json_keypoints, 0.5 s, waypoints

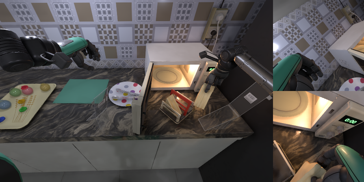R 593 -296 180, -32 12 -94, 88 -33 -35, 14, tips 15 33 124, 24 63 126, 7 61 125, -10 43 56, -22 42 51. L 441 228 382, 48 -14 -87, -84 22 -50, 26, tips 15 -27 124, 21 -67 126, 4 -67 125, -12 -68 122, -28 -70 109. Base. Head 8 43. Camera 85 12 597, 72 11 -68, 15 -99 0
{"right": {"points": [631.4, -310.9, 292.9, 577.6, -290.3, 186.3, 607.5, -301.5, 174.5], "thumb": [15.4, 33.1, 123.9], "index": [23.7, 63.2, 125.6], "middle": [6.6, 61.0, 124.8], "ring": [-10.4, 42.6, 56.0], "little": [-21.9, 41.7, 51.1]}, "left": {"points": [383.5, 244.3, 486.5, 422.0, 233.0, 371.1, 460.1, 222.8, 393.8], "thumb": [15.4, -26.8, 123.8], "index": [21.3, -67.3, 125.6], "middle": [4.1, -67.2, 125.2], "ring": [-12.2, -67.8, 121.7], "little": [-27.8, -69.5, 109.4]}, "base": [0.0, 0.0, 0.000], "head": [0.148, 0.747]}

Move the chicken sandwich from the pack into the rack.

{"right": {"points": [674.4, -277.2, 293.3, 624.2, -276.7, 183.9, 643.3, -276.4, 177.0], "thumb": [15.5, 40.4, 122.0], "index": [23.2, 59.1, 124.5], "middle": [6.2, 58.3, 124.2], "ring": [-10.4, 42.6, 57.0], "little": [-21.2, 40.8, 51.8]}, "left": {"points": [383.4, 244.4, 486.5, 421.7, 233.0, 371.1, 460.0, 222.8, 393.9], "thumb": [15.4, -27.4, 123.9], "index": [21.4, -68.1, 125.6], "middle": [4.1, -67.8, 125.1], "ring": [-12.2, -67.9, 121.8], "little": [-27.8, -68.9, 109.4]}, "base": [0.0, -0.1, 0.000]}
